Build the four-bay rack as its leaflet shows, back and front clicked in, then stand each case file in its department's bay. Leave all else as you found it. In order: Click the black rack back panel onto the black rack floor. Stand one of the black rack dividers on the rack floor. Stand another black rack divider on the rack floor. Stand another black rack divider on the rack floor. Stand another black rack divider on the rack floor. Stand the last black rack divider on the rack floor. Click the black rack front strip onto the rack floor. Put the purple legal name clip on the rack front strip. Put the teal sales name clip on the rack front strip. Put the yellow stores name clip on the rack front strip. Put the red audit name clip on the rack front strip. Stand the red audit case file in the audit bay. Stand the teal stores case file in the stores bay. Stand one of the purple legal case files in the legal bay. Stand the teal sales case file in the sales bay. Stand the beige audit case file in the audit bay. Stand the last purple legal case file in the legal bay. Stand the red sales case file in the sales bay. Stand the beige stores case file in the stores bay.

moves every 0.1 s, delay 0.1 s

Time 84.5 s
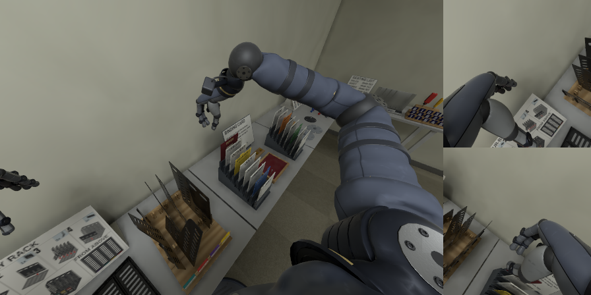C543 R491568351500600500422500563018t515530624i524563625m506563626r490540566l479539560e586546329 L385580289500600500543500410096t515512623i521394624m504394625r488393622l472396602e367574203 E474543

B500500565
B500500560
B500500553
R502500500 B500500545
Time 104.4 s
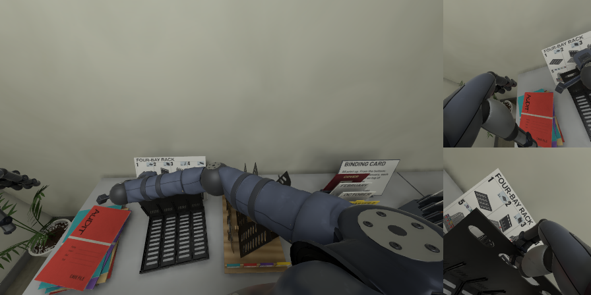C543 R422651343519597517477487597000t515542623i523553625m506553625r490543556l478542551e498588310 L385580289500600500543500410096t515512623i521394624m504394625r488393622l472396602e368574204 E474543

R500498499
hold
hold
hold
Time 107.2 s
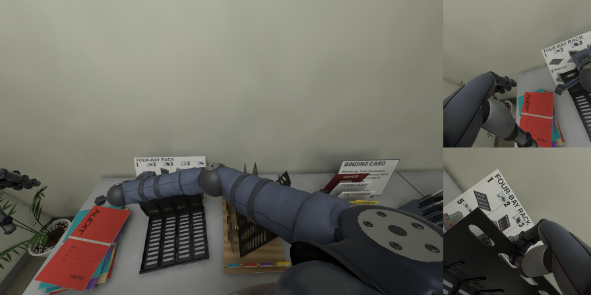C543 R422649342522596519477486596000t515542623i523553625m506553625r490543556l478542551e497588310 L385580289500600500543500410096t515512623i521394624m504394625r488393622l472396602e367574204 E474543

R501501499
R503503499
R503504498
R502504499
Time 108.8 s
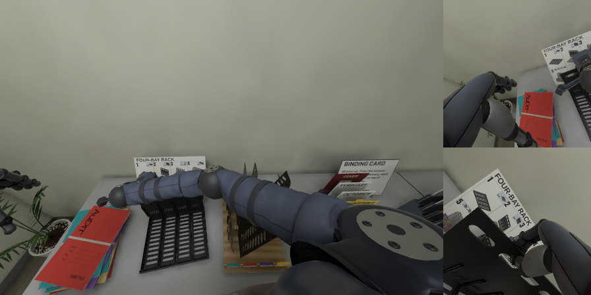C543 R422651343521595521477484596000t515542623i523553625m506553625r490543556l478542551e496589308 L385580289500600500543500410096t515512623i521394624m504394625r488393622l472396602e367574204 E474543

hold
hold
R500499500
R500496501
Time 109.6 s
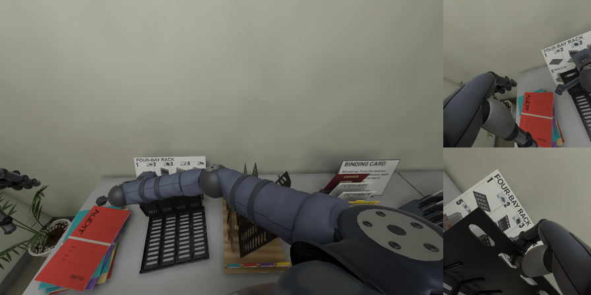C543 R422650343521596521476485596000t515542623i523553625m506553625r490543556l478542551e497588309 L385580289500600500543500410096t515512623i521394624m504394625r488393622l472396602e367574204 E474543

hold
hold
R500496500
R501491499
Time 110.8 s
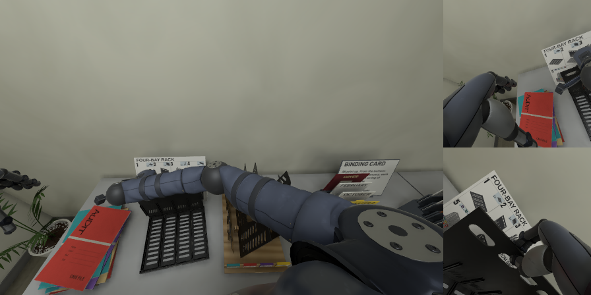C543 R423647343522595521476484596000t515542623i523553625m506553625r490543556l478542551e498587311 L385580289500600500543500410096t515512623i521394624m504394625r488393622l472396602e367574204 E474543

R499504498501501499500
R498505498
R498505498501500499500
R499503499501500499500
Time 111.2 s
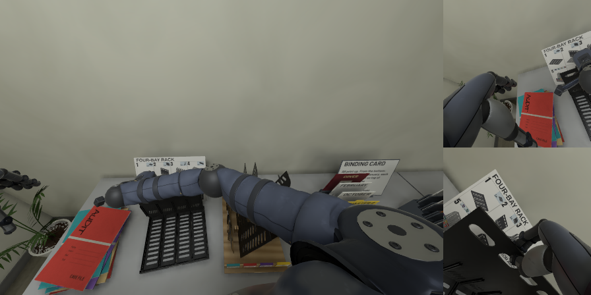C543 R422649342523595522477484596000t515542623i523553625m506553625r490543556l478542551e496588309 L385580289500600500543500410096t515512623i521394624m504394625r488393622l472396602e367574204 E474543

hold
hold
hold
hold
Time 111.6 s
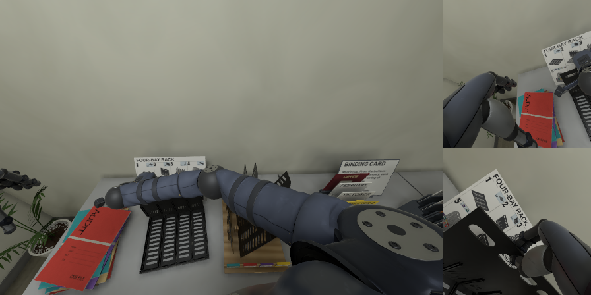C543 R422649342524595522477483596000t515542623i523553625m506553625r490543556l478542551e496588308 L385580289500600500543500410096t515512623i521394624m504394625r488393622l472396602e367574204 E474543

hold
hold
R501499499
hold
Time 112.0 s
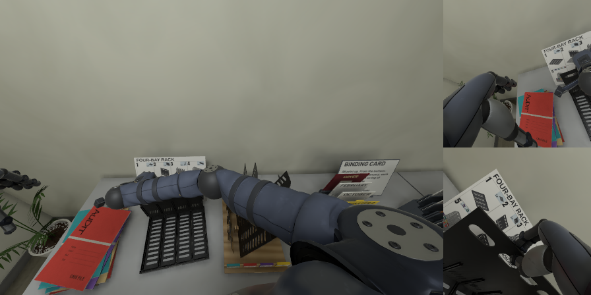C543 R422649342524595522477483596000t515542623i523553625m506553625r490543556l478542551e496588308 L385580289500600500543500410096t515512623i521394624m504394625r488393622l472396602e367574204 E474543

hold
hold
hold
hold
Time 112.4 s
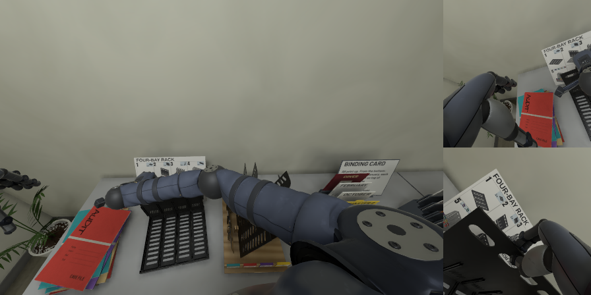C543 R422649342524595522477483596000t515542623i523553625m506553625r490543556l478542551e496588308 L385580289500600500543500410096t515512623i521394624m504394625r488393622l472396602e367574204 E474543

R500499500501500499500
hold
hold
hold
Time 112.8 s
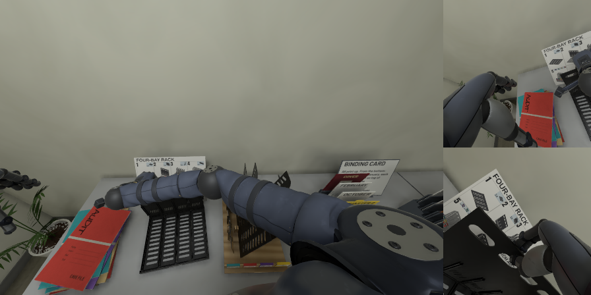C543 R422649342524594523477483596000t515542623i523553625m506553625r490543556l478542551e496588308 L385580289500600500543500410096t515512623i521394624m504394625r488393622l472396602e367574204 E474543

R500500501
R500502501
R500504501
R500504501
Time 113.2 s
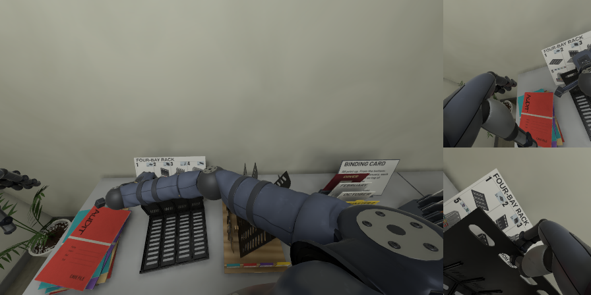C543 R422650342524594523477483596000t515542623i523553625m506553625r490543556l478542551e495589308 L385580289500600500543500410096t515512623i521394624m504394625r488393622l472396602e367574204 E474543

R500504501
R500504500
R501506498
R501508498
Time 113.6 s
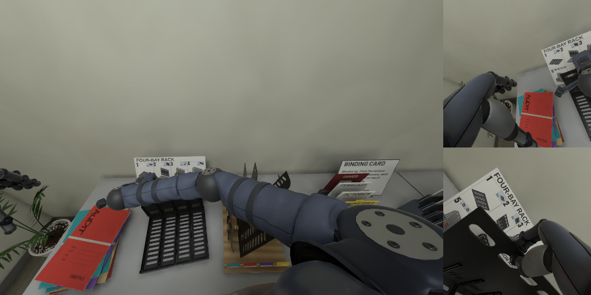C543 R422652343524594523477482596000t515542623i523553625m506553625r490543556l478542551e494589307 L385580289500600500543500410096t515512623i521394624m504394625r488393622l472396602e367574204 E474543

R501511500
R500513500
R501515500
R501517499
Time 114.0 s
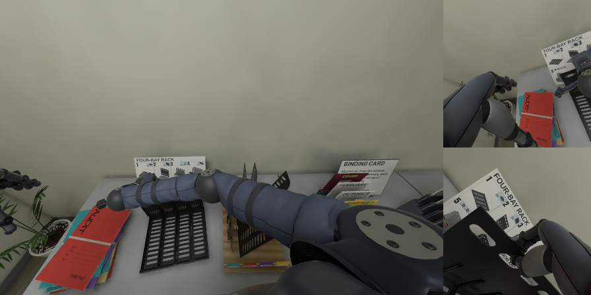C543 R421652344524594524477481595000t514543623i523553625m506553625r490543556l478542551e493590307 L385580289500600500543500410096t515512623i521394624m504394625r488393622l472396602e367574205 E474543

R501519499
R498501503500500499500
hold
hold
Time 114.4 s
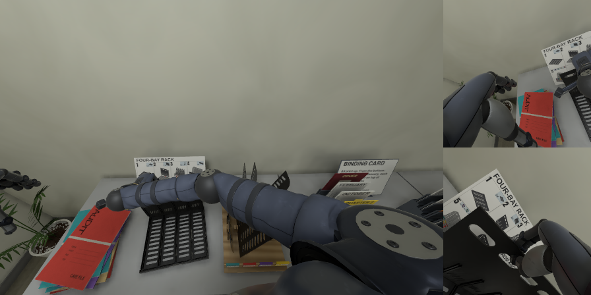C543 R421651344524594525477481595000t515543622i524554625m506554626r490543556l478542551e493589306 L385580289500600500543500410096t515512623i521394624m504394625r488393622l472396602e367574205 E474543

R500502499499500500500
hold
hold
R499498499
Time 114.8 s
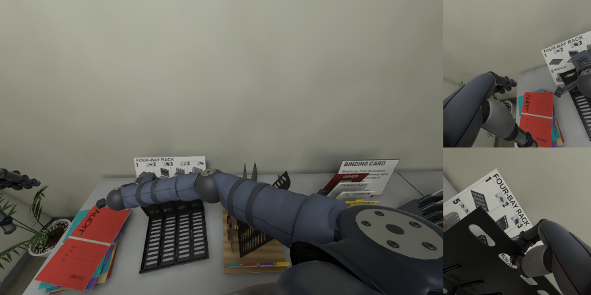C543 R421652344524594525477481595000t514543622i524554625m506554626r490543556l478542551e494589306 L385580289500600500543500410096t515512623i521394624m504394625r488393622l472396602e367574204 E474543

R499495500
hold
hold
R501497499
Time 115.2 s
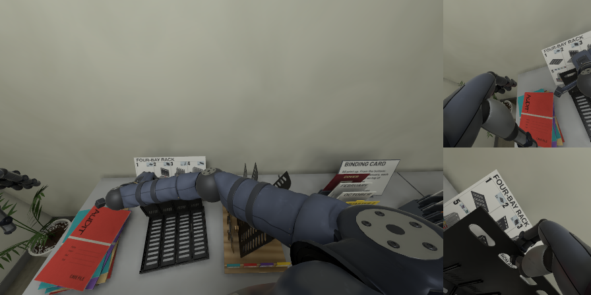C543 R421651343524594524477481596000t515543622i524554625m506554626r490543556l478542551e495589306 L385580289500600500543500410096t515512623i521394624m504394625r488393622l472396602e368574204 E474543

hold
hold
hold
R500500501
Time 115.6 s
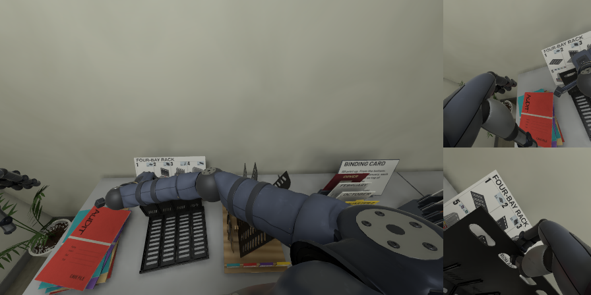C543 R421650343524594524477481595000t515543622i524554625m506554626r490543556l478542551e494589307 L385580289500600500543500410096t515512623i521394624m504394625r488393622l472396602e367574204 E474543

hold
hold
hold
R500495499
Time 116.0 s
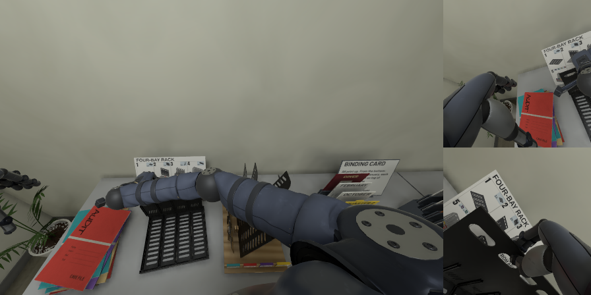C543 R421650344524594524477481596000t515543622i524554625m506554626r490543556l478542551e494589306 L385580289500600500543500410096t515512623i521394624m504394625r488393622l472396602e367574204 E474543

R500491499
R502490499501500499500
R505492499502500499500
R504495499
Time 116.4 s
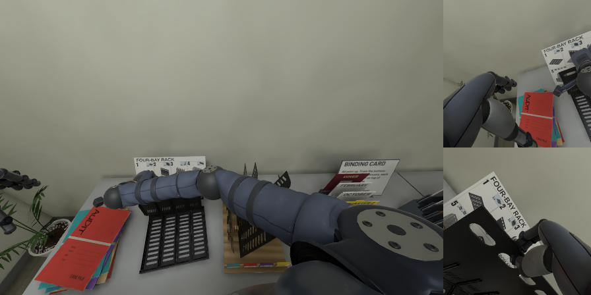C543 R422647343524594525477480595000t515543622i524554625m506554626r490543556l478542551e495588308 L385580289500600500543500410096t515512623i521394624m504394625r488393622l472396602e367574204 E474543

hold
hold
hold
hold
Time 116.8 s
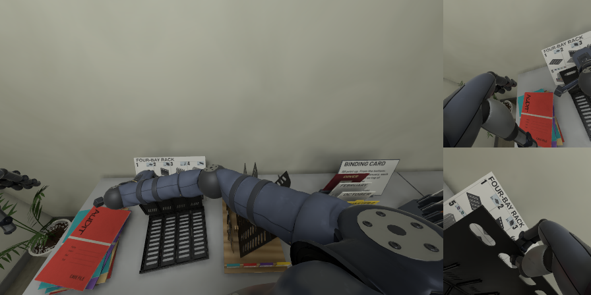C543 R422647343524594526477480595000t515543622i524554625m506554626r490543556l478542551e496588309 L385580289500600500543500410096t515512623i521394624m504394625r488393622l472396602e367574204 E474543

hold
R501498499
hold
hold
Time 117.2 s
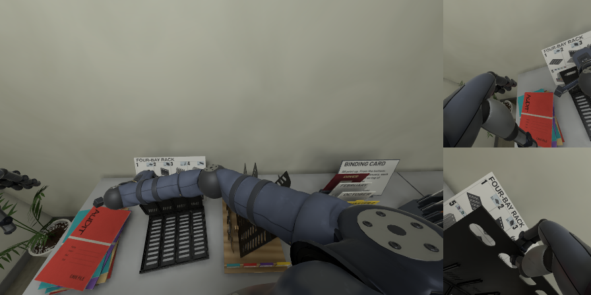C543 R422647343524594526477480595000t515543622i524554625m506554626r490543556l478542551e496588309 L385580289500600500543500410096t515512623i521394624m504394625r488393622l472396602e367574204 E474543

hold
R499502499501500499500
R499505498501499498500
R499506496502499498500
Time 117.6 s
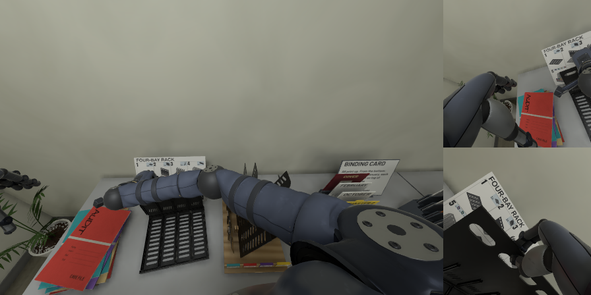C543 R422647343525593526477479595000t515543622i524554625m506554626r490543556l478542551e496588308 L385580289500600500543500410096t515512623i521394624m504394625r488393622l472396602e367574204 E474543

R499505497502500498500
hold
hold
R501499500
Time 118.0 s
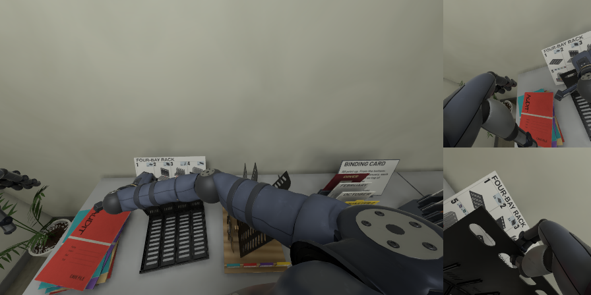C543 R422649342526592528476478594000t515543622i524554625m506554626r490543556l478542551e494589306 L385580289500600500543500410096t515512623i521394624m504394625r488393622l472396602e367574204 E474543

L501500500
hold
hold
R500500499
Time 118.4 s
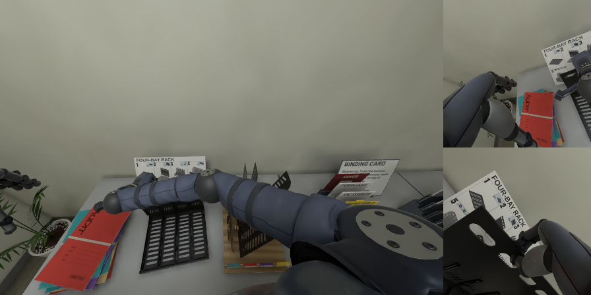C543 R422649342526592528476478594000t515543622i524554625m506554626r490543556l478542551e494589306 L385580289500600500543500410096t515512623i521394624m504394625r488393622l472396602e367574204 E474543

R501502500
R501504500
R501505500
R501505500
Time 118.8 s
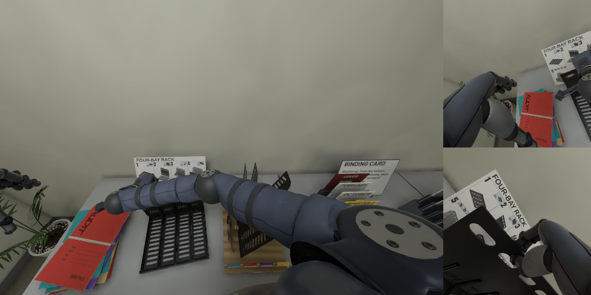C543 R422651342526592528476478595000t515543622i524554625m506554626r490543556l478542551e494590305 L385580289500600500543500410096t515512623i521394624m504394625r488393622l472396602e367574204 E474543

R501505500
R501505500
R500504500
R500504500
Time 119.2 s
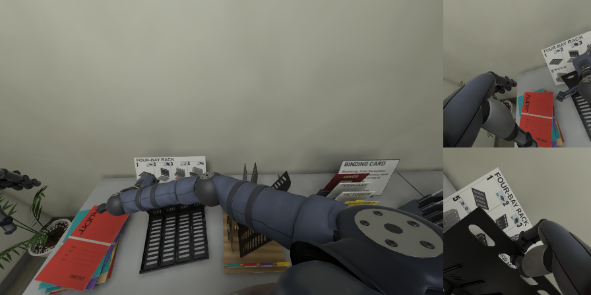C543 R422653342526592528476478594000t515543622i524554625m506554626r490543556l478542551e494591304 L385580289500600500543500410096t515512623i521394624m504394625r488393622l472396602e367574204 E474543

R501506500e498499498
R501509500e498499498
R500510500e498501497
Re499502498
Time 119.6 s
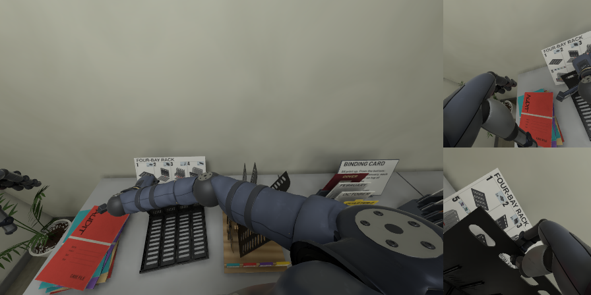C543 R421654343526592529476477594000t514543622i524554625m506554626r490543556l478542551e492590304 L385580289500600500543500410096t515512623i521394624m504394625r488393622l472396602e367574205 E474543

R501510500
hold
hold
hold
R501506500
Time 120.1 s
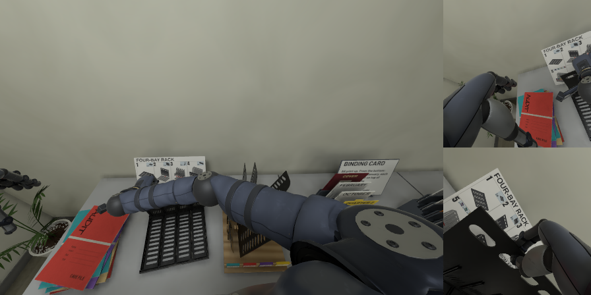C543 R421654343526592529476477594000t514543622i524554625m506554626r490543556l478542551e492590304 L385580289500600500543500410096t515512623i521394624m504394625r488393622l472396602e367574205 E474543

R502503500
R502500501e505505501
R502497502e504505500
R502497501
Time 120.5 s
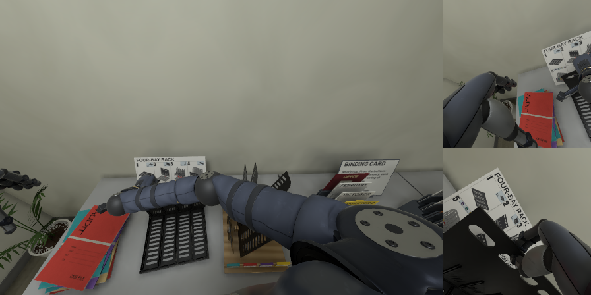C543 R422653342526592528476478594000t515543622i524554625m506554626r490543556l478542551e494591304 L385580289500600500543500410096t515512623i521394624m504394625r488393622l472396602e368574204 E474543

hold
hold
hold
hold
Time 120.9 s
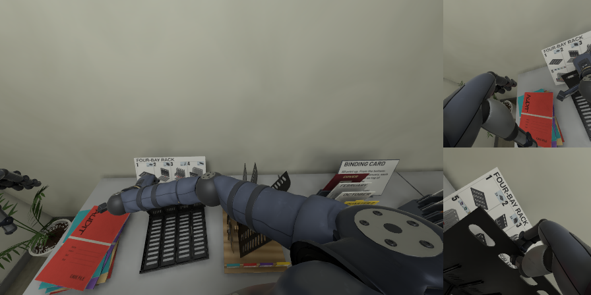C543 R422653343526592528476478594000t515543622i524554625m506554626r490543556l478542551e494591305 L385580289500600500543500410096t515512623i521394624m504394625r488393622l472396602e367574204 E474543

R501499501 B500500501
R503499502500501500500 L500500498 B500500504
R504499502 L499500496500499500500 B500500508
R504499501500501500500 L497499494 B500500511
